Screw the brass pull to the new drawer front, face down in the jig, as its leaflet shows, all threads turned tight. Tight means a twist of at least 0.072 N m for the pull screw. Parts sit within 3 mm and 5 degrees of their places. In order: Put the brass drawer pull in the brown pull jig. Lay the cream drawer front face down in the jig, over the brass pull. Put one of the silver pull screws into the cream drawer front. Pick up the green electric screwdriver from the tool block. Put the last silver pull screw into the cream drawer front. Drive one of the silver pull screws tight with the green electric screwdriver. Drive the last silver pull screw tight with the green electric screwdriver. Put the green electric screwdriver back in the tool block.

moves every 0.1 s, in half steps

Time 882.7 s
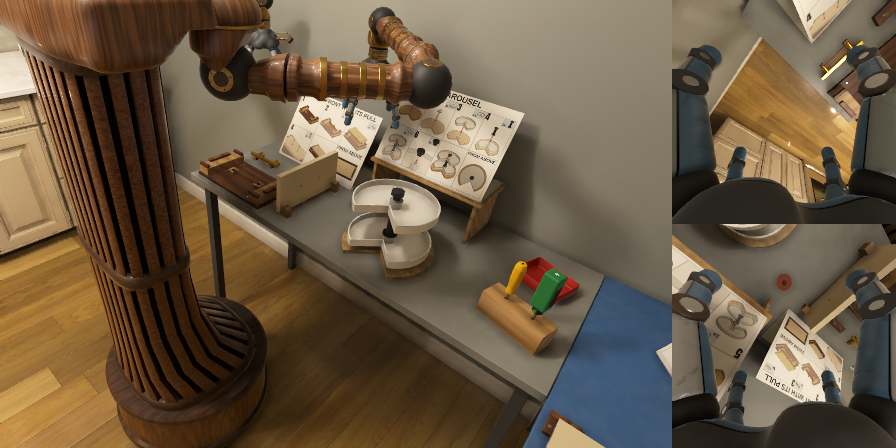C536 R541635590500600499428500569196t500390679i609500679m500609679r391500679e557577488 L437644701500600500572500431196t500610679i610500679m500390679r390500679e335561680

R499498499 L499498499
B496501501
B485503502
B472506504
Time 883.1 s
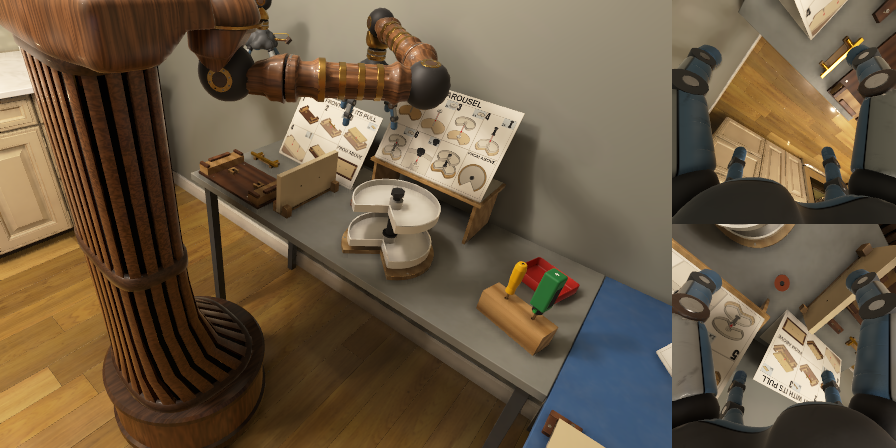C536 R538636589500600499427500569196t500390679i609500679m500609679r391500679e555577487 L434644700499600499572500431196t500610679i610500679m500390679r390500679e332561678

R490492490 B459508507
L489492491 B450510509
B444511510
B443512510
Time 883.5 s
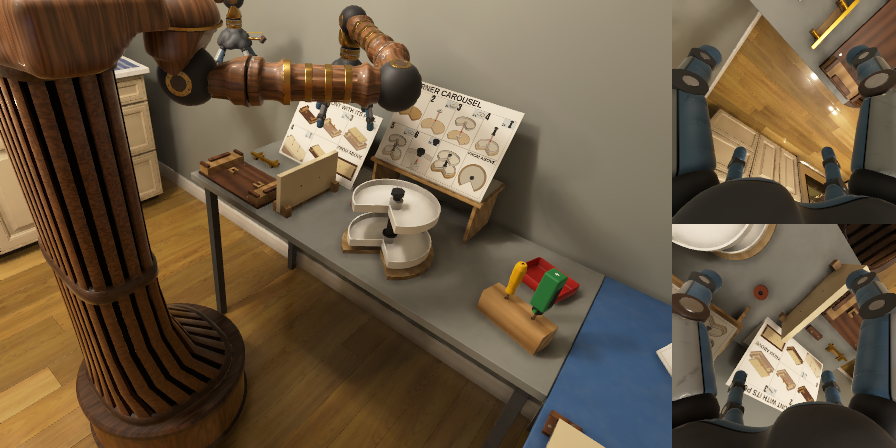C536 R515634578500600500425501567196t500390679i609500679m500609679r391500679e539577478 L408643686500600500574500433196t500610679i610500679m500390679r390500679e310560664

B445511509
B452510508
B461508507
B473505505
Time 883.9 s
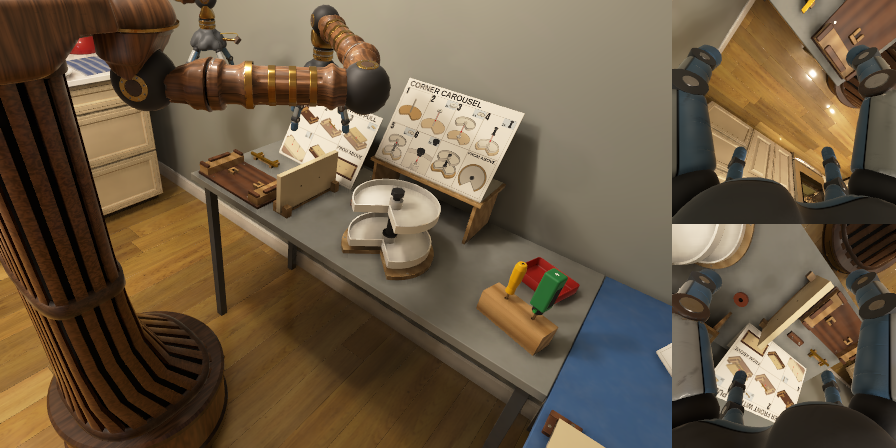C536 R497635570500600499424501565196t500390679i609500679m500609679r391500679e521577470 L388643675500600500576500435196t500610679i610500679m500390679r390500679e290561650

B487502502
hold
hold
hold
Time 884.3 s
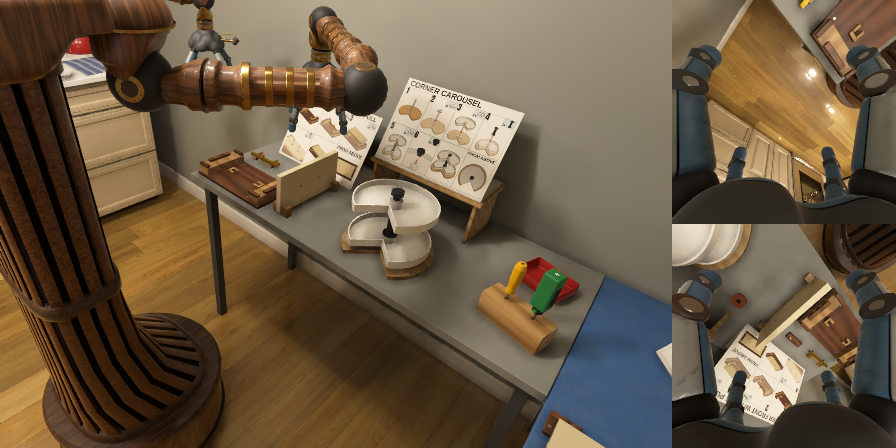C536 R497636570500600499424500565196t500390679i609500679m500609679r391500679e519577469 L388644675500600500576500435196t500610679i610500679m500390679r390500679e287561648

hold
hold
hold
hold
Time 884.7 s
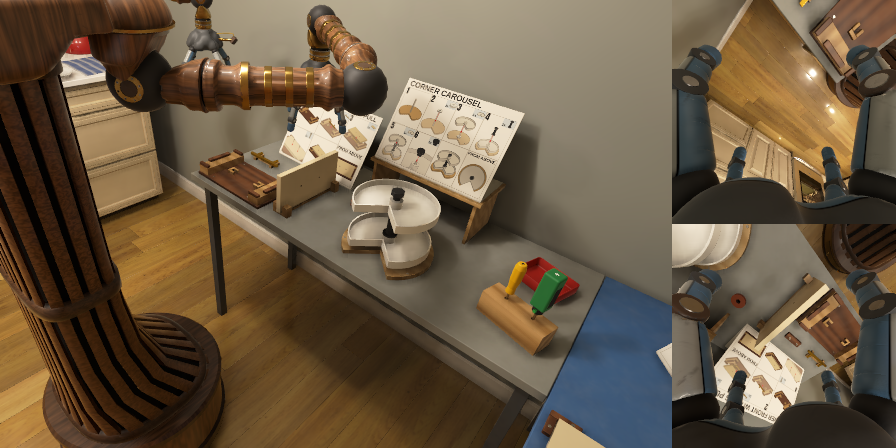C536 R496635569500600500424501565196t500390679i609500679m500609679r391500679e519577468 L386643674500600500576500435196t500610679i610500679m500390679r390500679e286561647

hold
hold
hold
R499492496 L497492497
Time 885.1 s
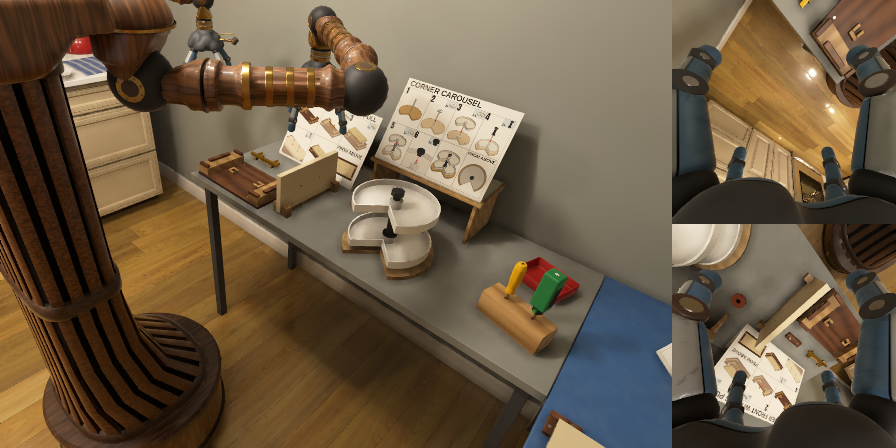C536 R496635570500600499424501565196t500390679i609500679m500609679r391500679e519577468 L387644675500600500576500435196t500610679i610500679m500390679r390500679e286561647

R498482494e500486506 L496480495e507488502
R497468497e500472506 L499468496e508474504
R499456498e501462507 L500456497e508462504
R499450498e499456508 L500448497e508456504
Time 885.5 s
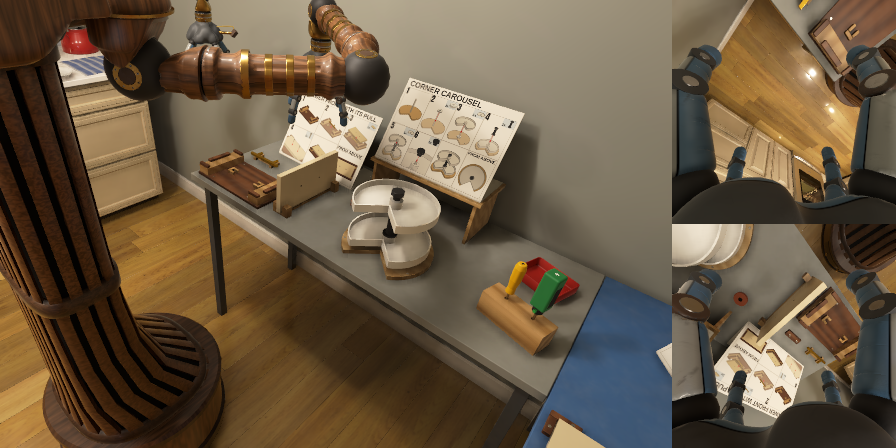C536 R496627569500600499424501565196t500390679i609500679m500609679r391500679e519571468 L387636675500600500576500435196t500610679i610500679m500390679r390500679e286555647

R499446498e500452506 L499444498e508454501
R500456497e500462506 L499456498e507464502
R500464497e500468506 L499464498e508470504
R499462498e500466506 L500462497e508466504
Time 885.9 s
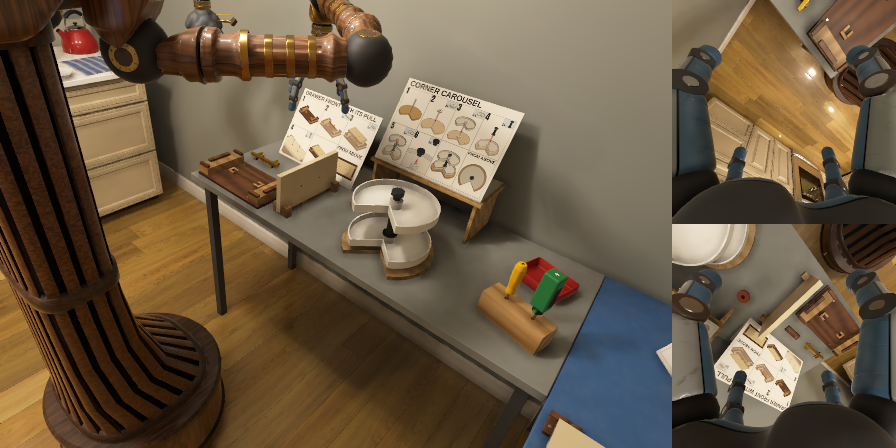C536 R496618569500600499424500565196t500390679i609500679m500609679r391500679e519562468 L387626675500600500576500435196t500610679i610500679m500390679r390500679e286545647

R497460497e500462506 L500460497e508464504
R499456496e500460506 L499456496e508462504
R499454496e500458506 L499454496e508460504
R499454498e500458506 L499454498e508460504
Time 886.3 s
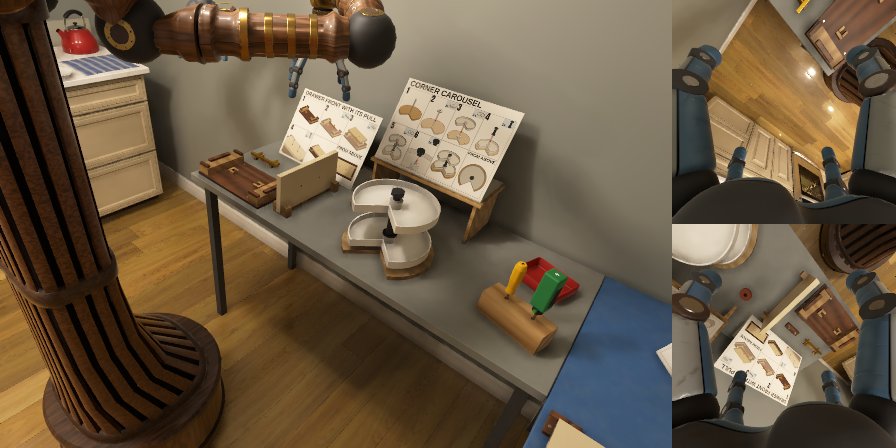C536 R496608569500600499424501565196t500390679i609500679m500609679r391500679e519552468 L387616675500600500576500435196t500610679i610500679m500390679r390500679e286536647

R499460498e501460507 L499458498e508462504
R500470497e500464506 L500468497e508466504
R500482497 L500480497
hold
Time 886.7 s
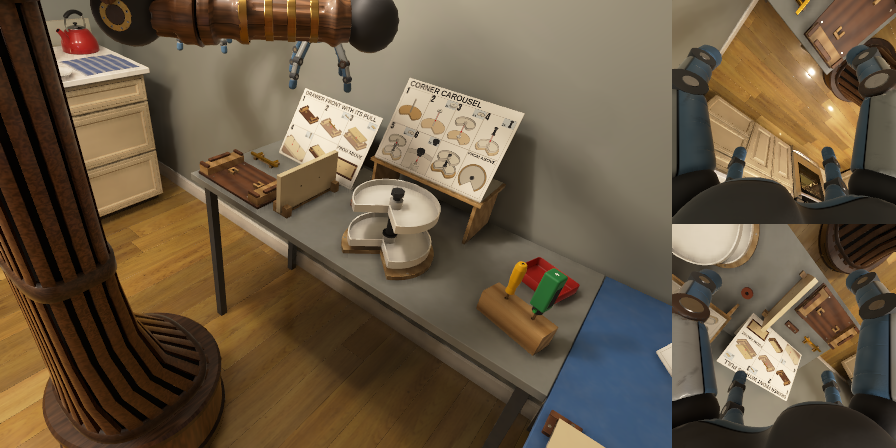C536 R496603569500600499424501565196t500390679i609500679m500609679r391500679e519545468 L387611675500600500576500435196t500610679i610500679m500390679r390500679e286528647

L497498497
hold
R497496497
hold
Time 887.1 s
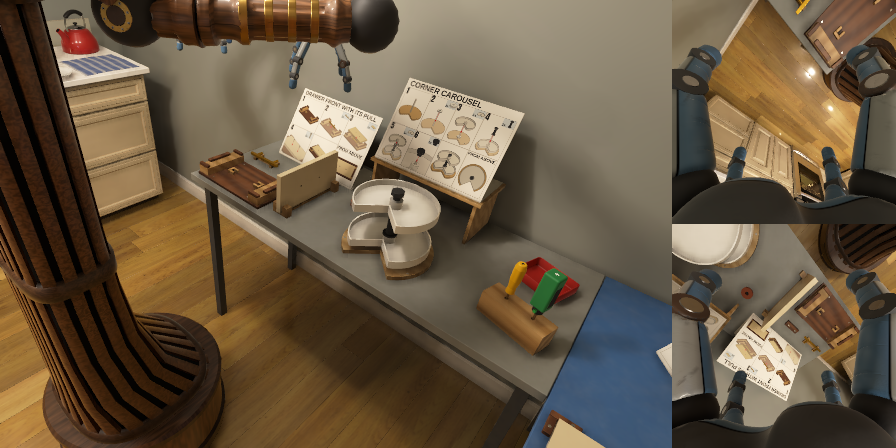C536 R496602569500600499424501565196t500390679i609500679m500609679r391500679e519545468 L387611675500600500576500435196t500610679i610500679m500390679r390500679e286529647

hold
L500498494499500498500
L504502489497500497500
L506508485495500497500e510508505
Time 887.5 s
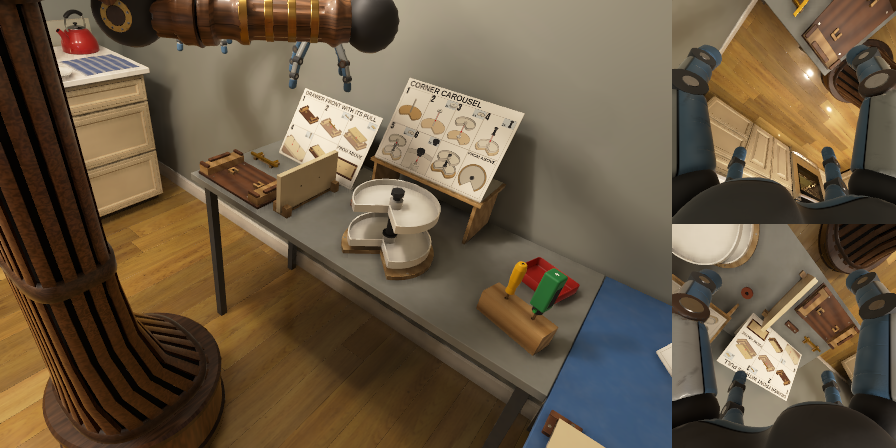C536 R496602569500600499424501565196t500390679i609500679m500609679r391500679e519545468 L387612673501600498576498435196t500610679i610500679m500390679r390500679e286529647

L509510479492502496500e512506505
L512514474490502495500e510512505
L515518469488502492500e507518505
L519518463484500490500e507520505
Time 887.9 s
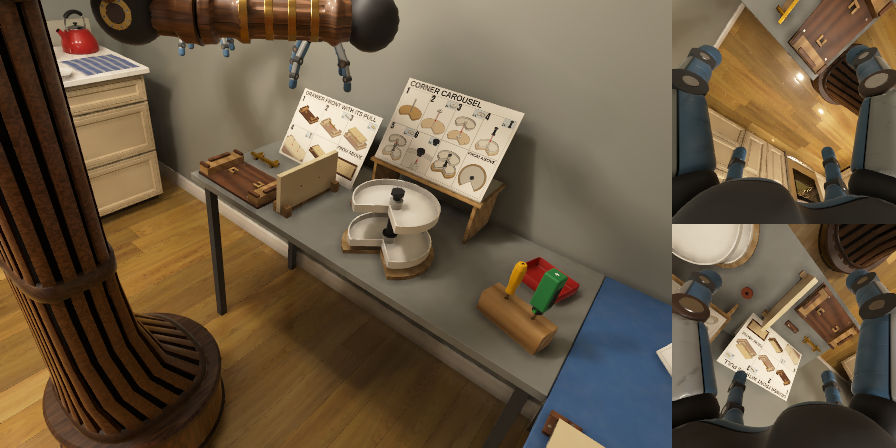C536 R496602569500600499424501565196t500390679i609500679m500609679r391500679e519544468 L391615667506599490575489435196t500610679i610500679m500390679r390500679e286531648

L521520456483500489500e507524505
L523520452481500487500e504526505
L526520450477500485500e504528505
L529520444476500484500e507528505
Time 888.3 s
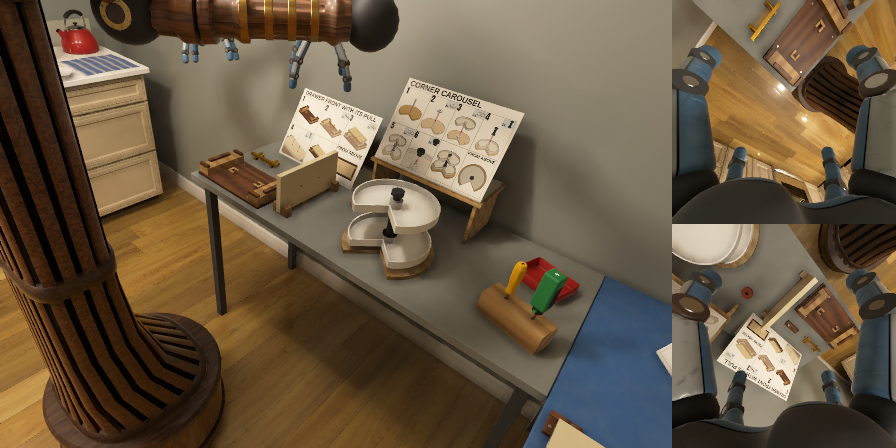C536 R496602569500600499424501565196t500390679i609500679m500609679r391500679e519544468 L397620656515595474573471438196t500610679i610500679m500390679r390500679e286535648

L532520439475498482500e507534505
L537516438473496481500e507536505
L538514437470494480500e507542505
Re500498506 L540510435470494480500e505542503
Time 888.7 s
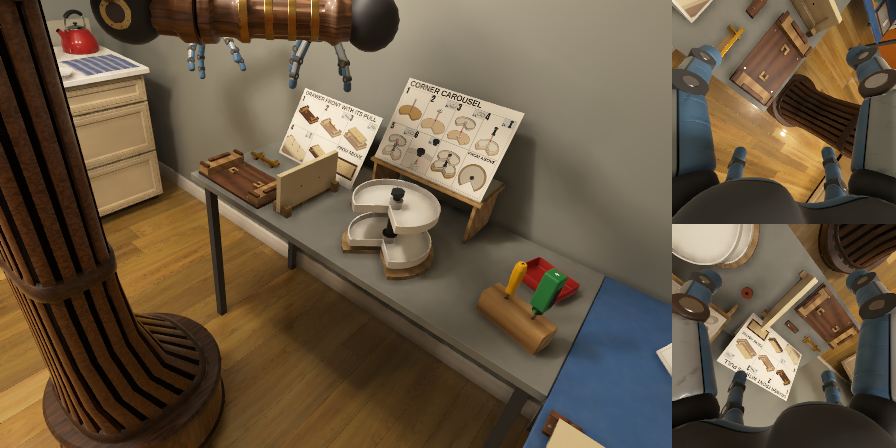C536 R496602569500600499424500565196t500390679i609500679m500609679r391500679e519544468 L406624642529585456569450448196t500610679i610500679m500390679r390500679e285542649

L542506435469492479500e501542502
Re501508507 L545502439466488479500e503548503
L548498442465486477500e503548500
L549500446465484477500e506548500
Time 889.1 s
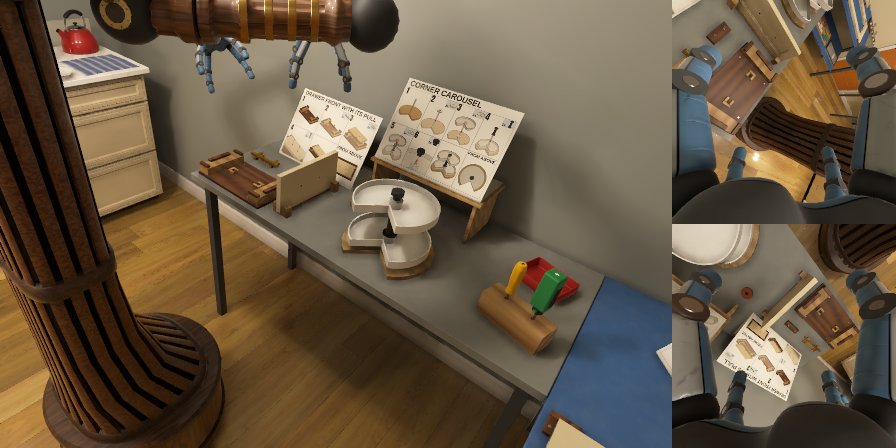C536 R496602569500600499424500565196t500390679i609500679m500609679r391500679e519544468 L417624629545566440563429470196t500610679i610500679m500390679r390500679e285550649

L549494453465480480500e504550499
L550494457463476481500e506556498
L551492465463474481500e505554496
L549496474465472483500e502560493
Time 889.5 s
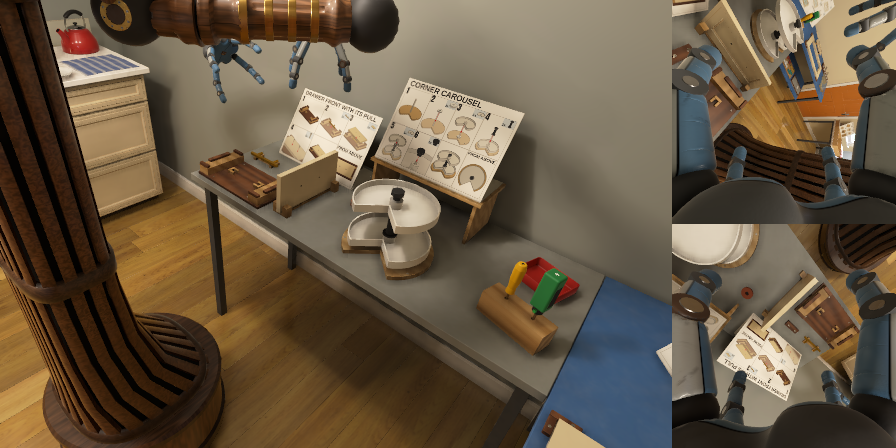C536 R496602569500600499424501565196t500390679i609500679m500609679r391500679e519545468 L429622620564542435556417501196t500610679i610500679m500390679r390500679e286559648

L548500483464470486500e504562492
L546506490464468488500e506556492
L547512497465466493500e505556490
L546518505466462497500e505560488
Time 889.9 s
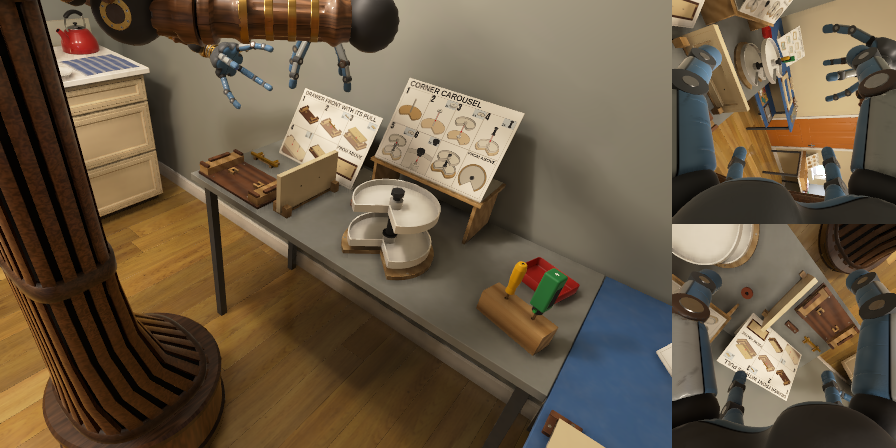C536 R496602569500600499424501565196t500390679i609500679m500609679r391500679e519544468 L441623619581521445546419536196t500610679i610500679m500390679r390500679e286571647

L543528514466460500500e507560486
L543536524469458503500e508560485
L544546534475456508500e512554487
L543548542482456513500e515550487
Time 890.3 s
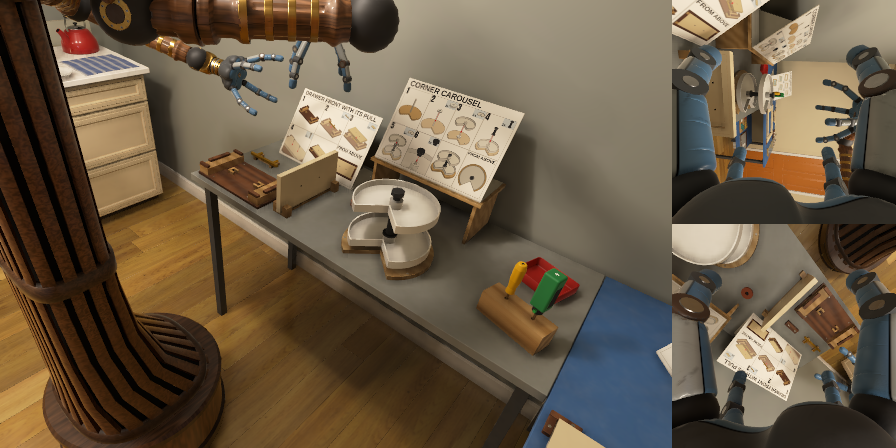C536 R496602569500600499424501565196t500390679i609500679m500609679r391500679e519544468 L451632627594515468533432565196t500610679i610500679m500390679r390500679e287582644

L537548547487458516500e517544489
L533542551494462518500e518538490
L526534556500464518500
L521524559504466520500e522524495
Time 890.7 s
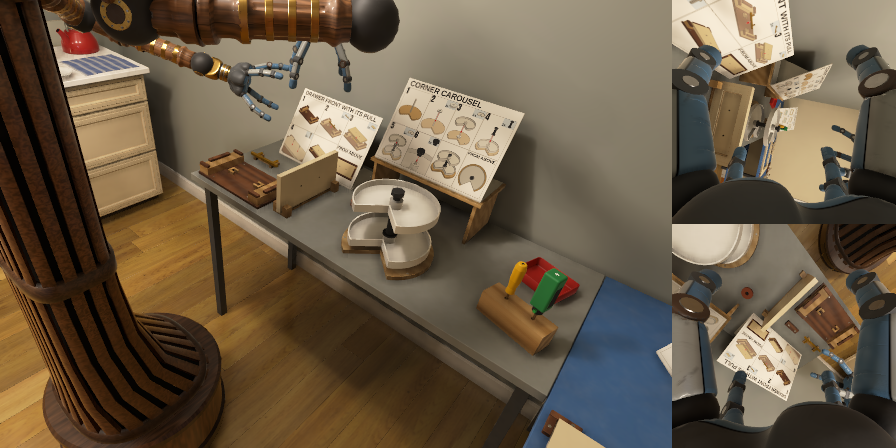C536 R496602569500600499424501565196t500390679i609500679m500609679r391500679e519544468 L458641640596527494522439576196t500610679i610500679m500390679r390500679e290590641

L515522558507470523500e524518498
L508518556509474524500e524516498
L503516553509476524500e524516498
L497514549508478528500e524516498
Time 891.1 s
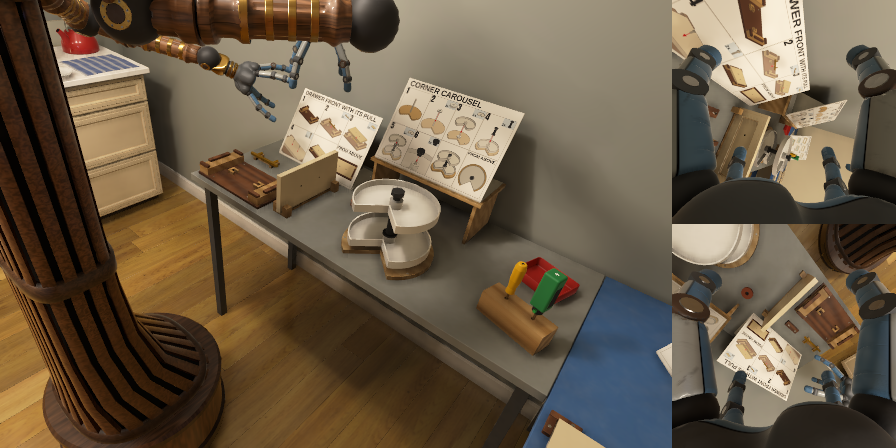C536 R496602569500600499424501565196t500390679i609500679m500609679r391500679e519544468 L460647653589543513519438576196t500610679i610500679m500390679r390500679e294593641

L489514543506480529500e524516498
L483514535505482527500e524514498
L479514528503484529500e524514498
L474514522502486530500e527512498
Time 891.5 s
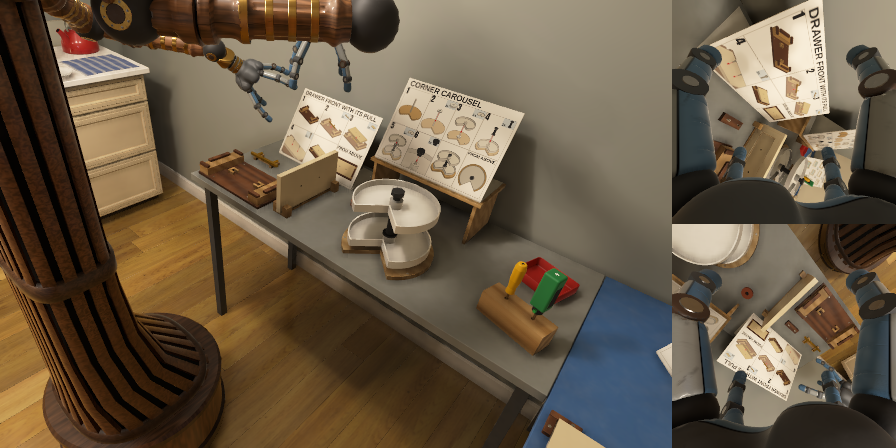C536 R496602569500600499424501565196t500390679i609500679m500609679r391500679e519544468 L456651661576561524523441577196t500610679i610500679m500390679r390500679e298596640

L470514515502488530500e526510499
L468514509499492530500e526510499
L464512504497494531500e526510499
L463510500496496529500e526508499
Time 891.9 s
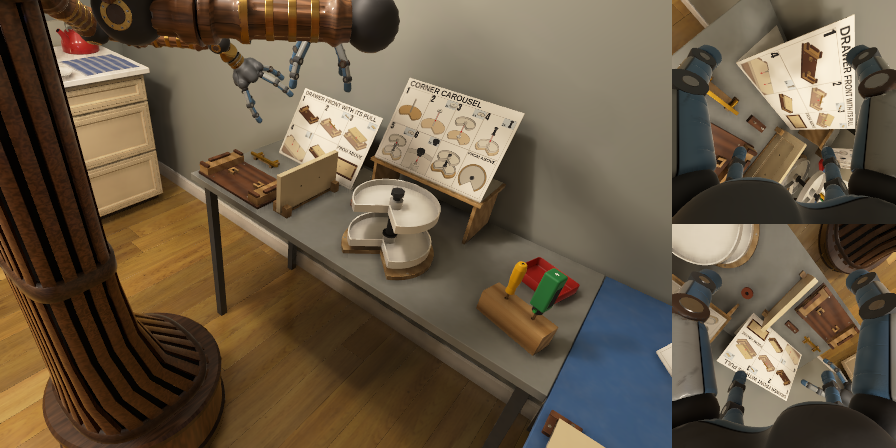C536 R496602569500600499424500565196t500390679i609500679m500609679r391500679e519544468 L448655662559576526532448580196t500610679i610500679m500390679r390500679e301599640

L462508493496498529500e526508499
L460506489493500529500e526506499
L458504488493502529500e523506499
L459502485493502526500e523506499
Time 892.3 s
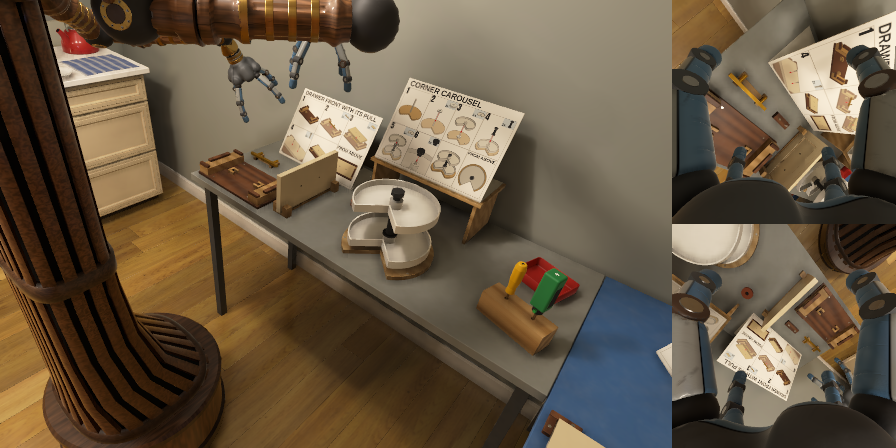C536 R496602569500600499424500565196t500390679i609500679m500609679r391500679e519544468 L439657660542588522542460581196t500610679i610500679m500390679r390500679e304601639

L459500482492504525500e523506499
L459498479492504525500e523504499
L461496478492506525500e523504499
L462494480492506522500e521504500
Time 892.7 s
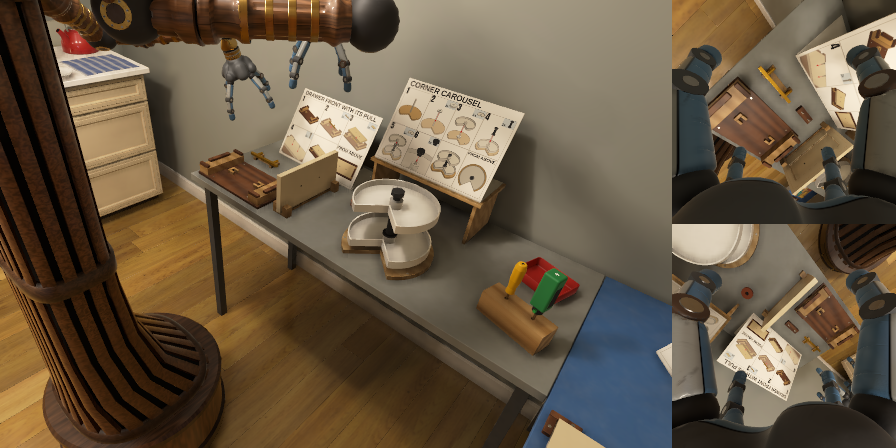C536 R496602569500600499424500565196t500390679i609500679m500609679r391500679e519544468 L429657655526595515551473582196t500610679i610500679m500390679r390500679e307603638

L463494481491506521500e520506499
L465492483491506521500e520504499
L467490483491506518500e518500500
L470490483493506516500e517500501
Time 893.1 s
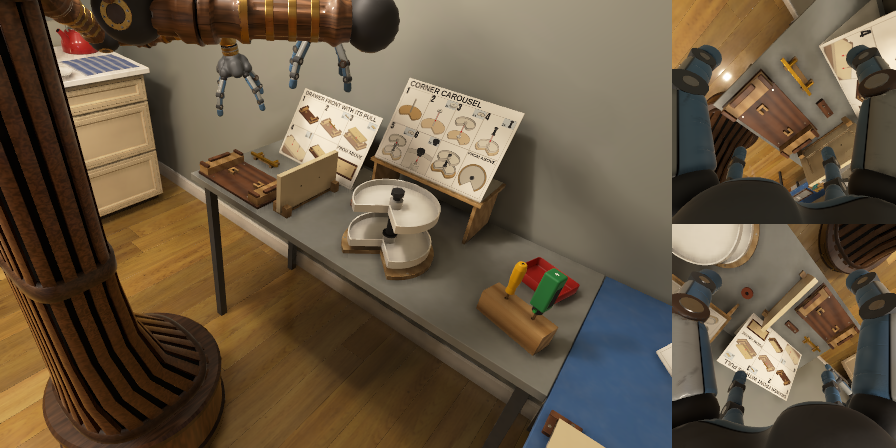C536 R496602569500600499424500565196t500390679i609500679m500609679r391500679e519544468 L422656651514599508558486580196t500610679i610500679m500390679r390500679e309604637

L473490484494508515500e517502501
L474490485493506514500e516502500
L477490488493506511500e513502500
L480492488495506510500e513500500
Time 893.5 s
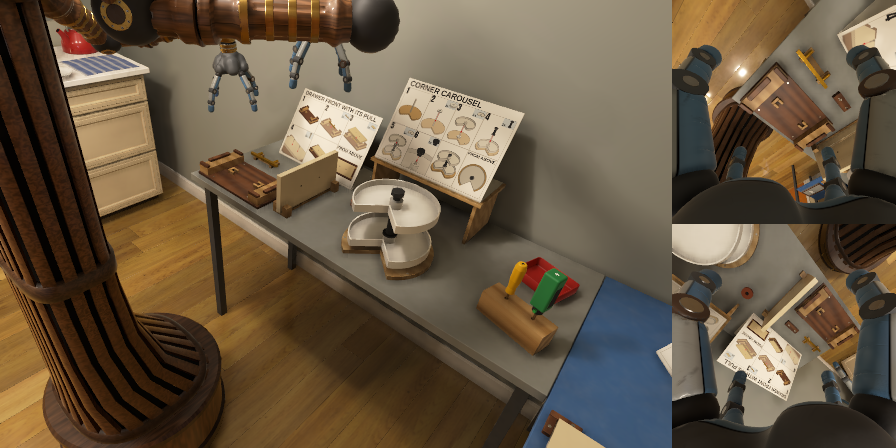C536 R496602569500600499424500565196t500390679i609500679m500609679r391500679e519544468 L416654648505600503563495577196t500610679i610500679m500390679r390500679e310605637

L482492491496504508500e513500500
L485492492496502508500e511500501
L488496492497502505500e511500501
L493496495
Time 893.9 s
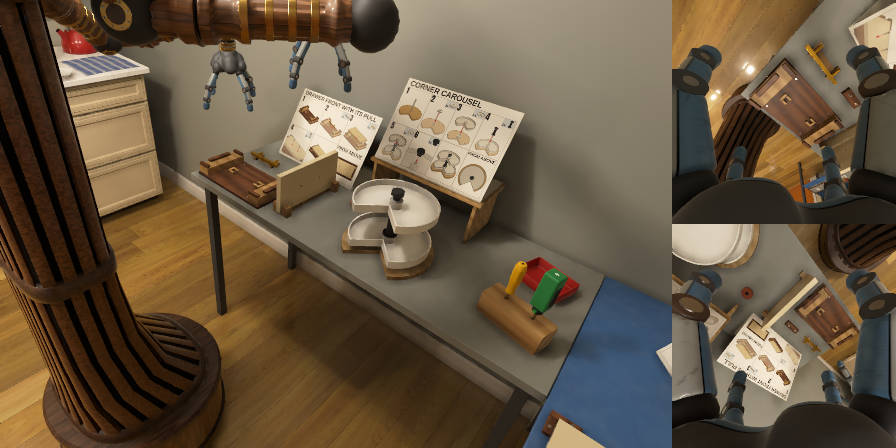C536 R496602569500600499424500565196t500390679i609500679m500609679r391500679e519544468 L413653646501600500565499576196t500610679i610500679m500390679r390500679e311606637

L495498497500500503500
hold
hold
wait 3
L496496498
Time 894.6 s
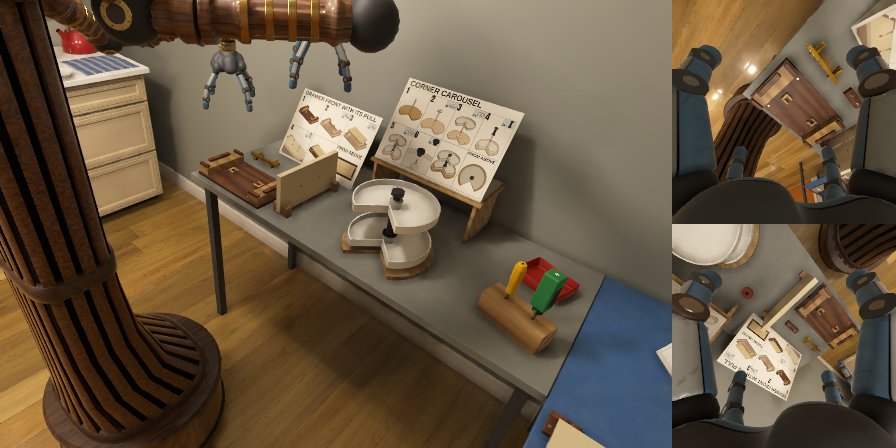C536 R496602569500600499424500565196t500390679i609500679m500609679r391500679e519544468 L413653646500600500565500576196t500610679i610500679m500390679r390500679e311605637

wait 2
L497498497
Ri503500499r497500499
Ri513500494r487500494
Ri523500489r477500489
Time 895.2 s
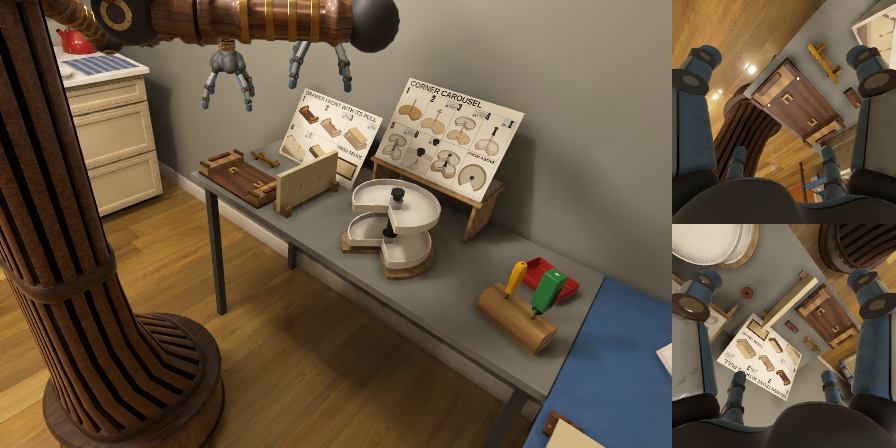C536 R496602569500600499424500565196t500390679i613500678m500609679r387500678e519544468 L413653646500600500565500576196t500610679i610500679m500390679r390500679e311605637

Ri526500486r474500486
Ri522500486r478500486
Ri516500488r484500488
hold
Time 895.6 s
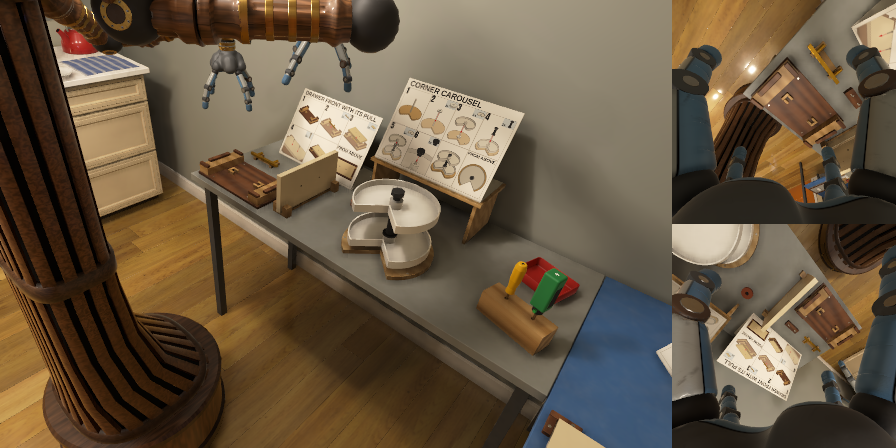C536 R496602569500600499424500565196t500390679i641500662m500609679r359500662e519544468 L413653646500600500565500576196t500610679i610500679m500390679r390500679e311605637

hold
Lt500499500i497500500m500503500r503500500
Lt500496501i500500499m500507502r500500499
Lt500479506i500500499m500514504r500500499
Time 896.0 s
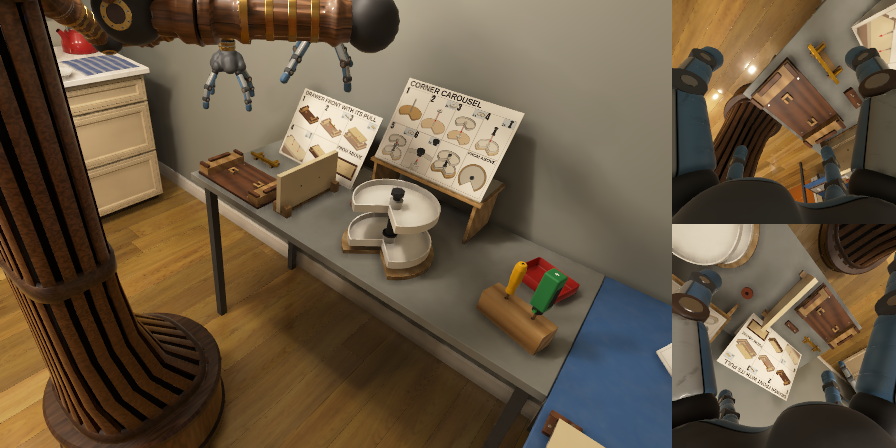C536 R496602569500600499424500565196t500390679i646500658m500609679r354500658e519544468 L413653646500600500565500576193t500607679i608500679m500394680r392500679e311605637

Lt500479507i498500500m500514504r502500500
Lt500479505m500514503
Lt500479503i496500500m500514502r504500500
Lt500481502i496500500m500514502r504500500
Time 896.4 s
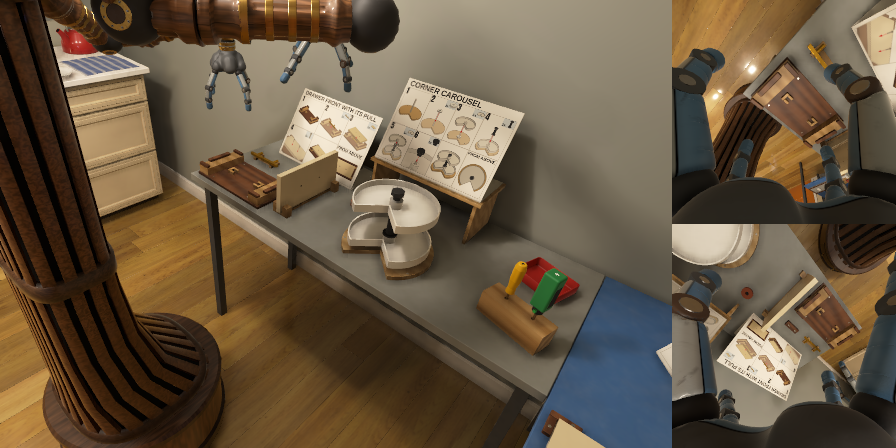C536 R496602569500600499424500565196t500390679i646500658m500609679r354500658e519544468 L413653646500600500565500576147t500578686i605500679m500412684r395500679e311605637

Lt500484501i496500500m500514502r504500500
Lt500488500i496500500m500514501r504500500
Lt500492499i497500500m500514500r503500500
Lt500493499m500514500
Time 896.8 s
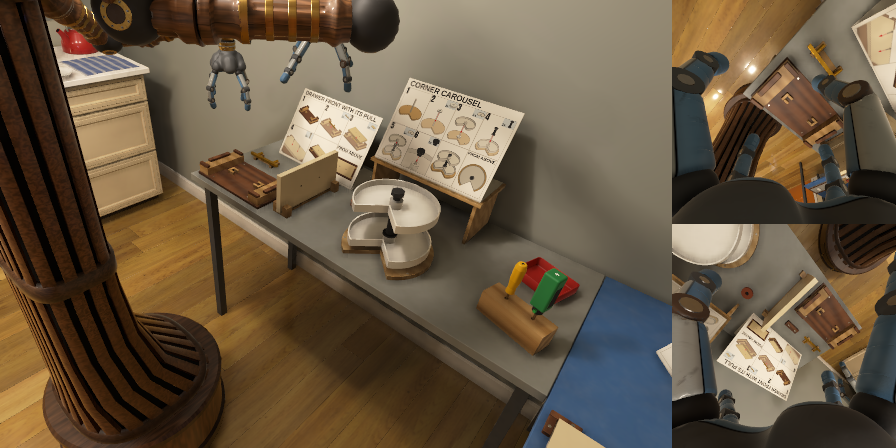C536 R496602569500600499424500565196t500390679i646500658m500609679r354500658e519544468 L413653646500600500565500576115t500563687i600500679m500429685r400500679e311605637

Lt500494498m500514499
Lt500494498m500514499
R497502500t500503500m500498500 L500502500t500494497m500514498
R497518503t500509500m500492500 L507514502t500493497m500513498e509486508
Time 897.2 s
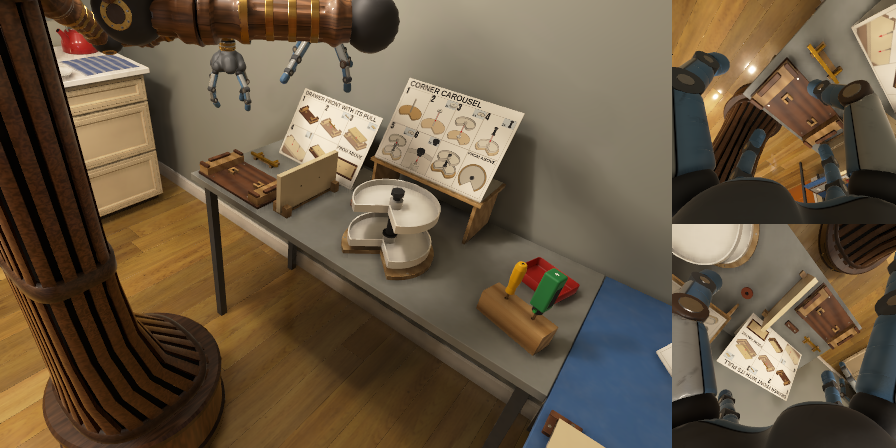C536 R496603570500600499424500565196t500392679i646500658m500608679r354500658e519545468 L413654646500600500565500576091t500555684i600500679m500445683r400500679e311605637

R495538507t500512500m500488500 L518530503498502501500t500492496m500513497e517476514
R494568515t500511500m500489500 L533552509494502502500t500491496m500513497e539488509
R492596522t500508500m500489500 L546574511493500504500m500513497e557506496
R492612525t500505500m500489500 L556588513494500505500m500513496
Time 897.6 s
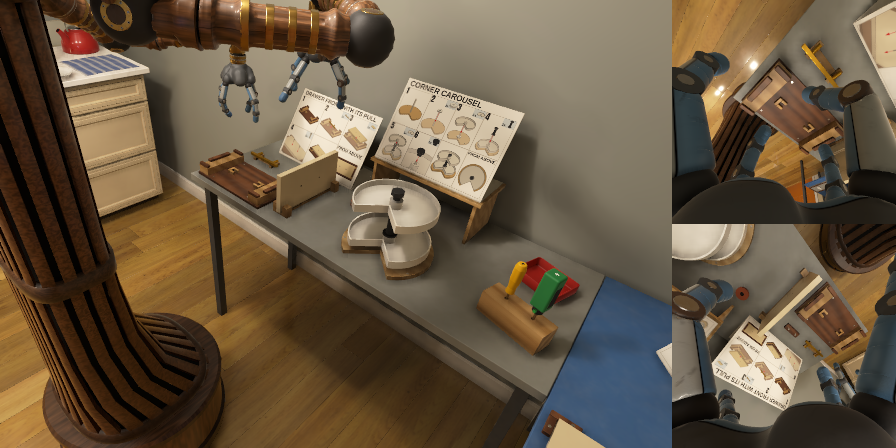C536 R495621574500600499424501565169t500406679i646500658m500594679r354500658e519553471 L421667648496600496565506576066t500546679i600500679m500460680r400500679e318603638

R491618526t500504500m500489500e492566528 L558592513494500505500m500513495
R489618525t500506500m500489500e489568527 L556590513495500504500m500512495
R489616525t500507500m500489500e486568530 L552582511497500503500m500512495
R489610525t500508500m500489500e485562529 L547576510497500503500m500512494
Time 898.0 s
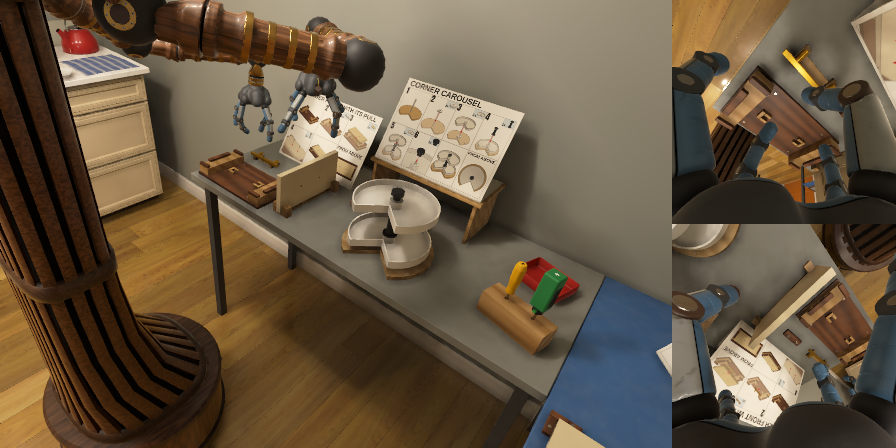C536 R494647580500600499424500565148t500413679i646500658m500580679r354500658e516567478 L434687651491599490565513575051t500545679i600500679m500475674r400500679e336606635

R489600525504502499500t500508500m500489500e485552529 L543570511496500501500m500511494
R494590524t500508500m500489500 L539564509497500500500m500511493
R495576522t500508500m500489500 L535556507498500501500m500511493
R496554517t500508500m500488500 L528544505m500511493
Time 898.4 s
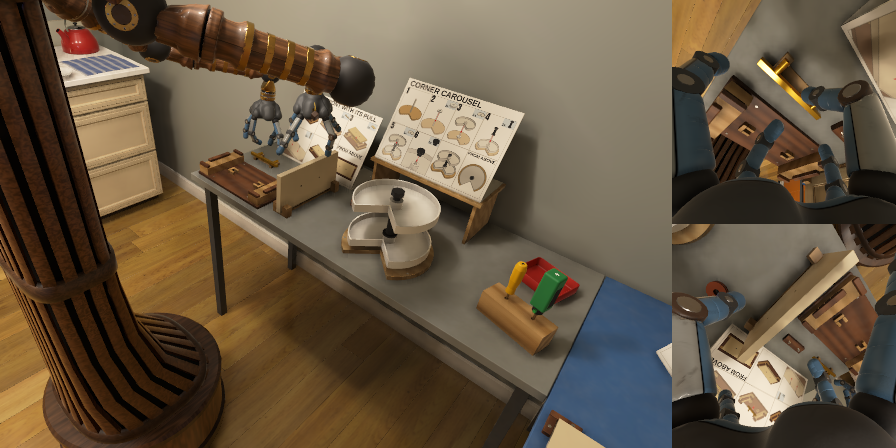C536 R493666585499600500424500565125t500423679i646500658m500567679r354500658e513578483 L443701654489598486564518574038t500545679i600500679m500488666r400500679e353606629

R498534510t500508500m500488500 L519532504500500500500m500510492
R497514503t500508500m500488500 L508516501m500510492
Rt500511500m500487500 Lm500509492
R496498498t500512500m500487500 Lm500509491
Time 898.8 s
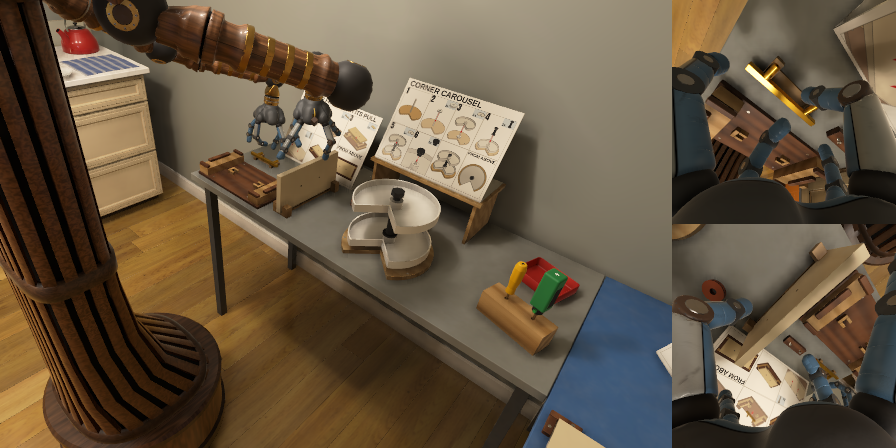C536 R493669586500600500424500565099t500434679i646500658m500553679r354500658e512581484 L445704654489598486564518574026t500545679i600500679m500500657r400500679e359606626

Rt500512500m500487500 Lm500509491
Rt500513500m500487500 Lt500497498m500508491
Rt500513500m500487500 Lt500498498m500508491
R496498501t500513500m500487500 Lt500499498m500507490
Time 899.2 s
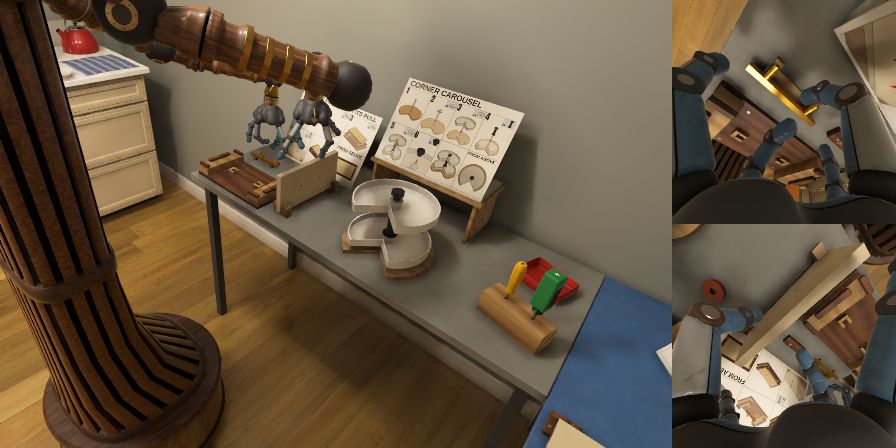C536 R493670586500600500424500565068t500450679i646500658m500538680r354500658e512581484 L445704654489598486564518574014t500543678i600500679m500509646r400500679e359606626

R494496500t500513499m500493499 Lm500507490
Rt500513499m500494499 L496498498t500499498m500507490
Rt500513500 Lt500498498m500506490
Rt500501500m500496499 Lt500498498m500506490
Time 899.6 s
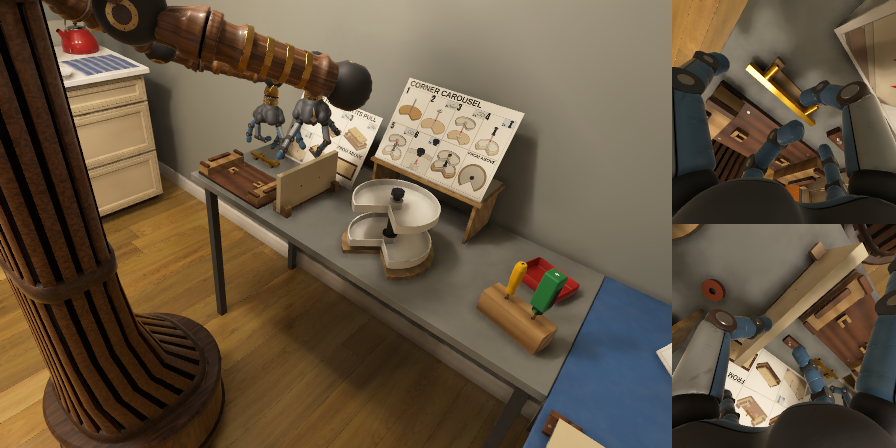C536 R492669586500600501424500565045t500466679i646500658m500531679r354500658e512581484 L445704654489598486564518575005t500542675i600500679m500517634r400500679e359606626

Rt500506497i498500502m500486495r502500502 Lt500497498m500505490
Rt500504500i500500499m500499500r500500499 Lt500497498m500505490
Rt500507498i499500501m500494497r501500501 L497500497t500497498m500504490
Rt500512495i496500503m500487493r504500503 L496504498t500497497m500504489
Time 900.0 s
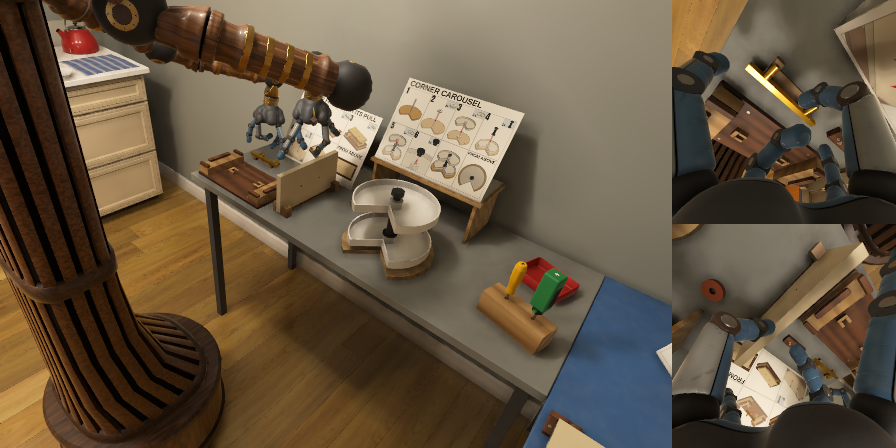C536 R493669586500600501424500565034t500471677i643500660m500524676r357500660e512581484 L445705654489598486564518574000t500538673i600500679m500523622r400500679e359606626

Rt500500501i503500497m500505502r497500497 L496512498m500504490
Rt500501500i502500498m500499500r498500498 L497520497t500498498
Rt500494504i504500496m500512506r496500496 L497528497t500497497
L496530498
